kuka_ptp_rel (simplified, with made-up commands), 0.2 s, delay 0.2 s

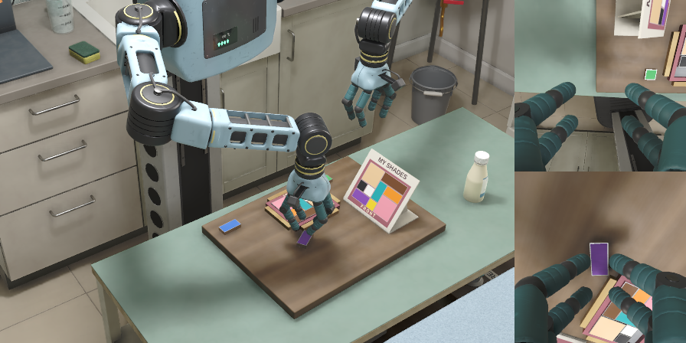R joints 85 39 -100 95 -95 77 37, 486 -153 72, -1 0 -100, -94 -34 0, 16, tips 19 -16 131, 19 16 131, -19 16 131, -19 -16 131. L joints 102 45 -101 117 -84 84 -26, 408 132 176, 0 0 -100, -13 -99 0, 45, tips 18 31 131, 19 -31 131, -19 -31 131, -19 30 131. Torso joints 636. Base. Camera 1294 -1113 1154, -56 56 -61, 71 71 0

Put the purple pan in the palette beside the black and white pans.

R: PTP_REL {A1 0.01, A2 -0.08, A3 0.01, A4 -0.06, A5 0.02, A6 0.02, A7 0.01}
R: GRIP(16.0)
L: GRIP(45.2)
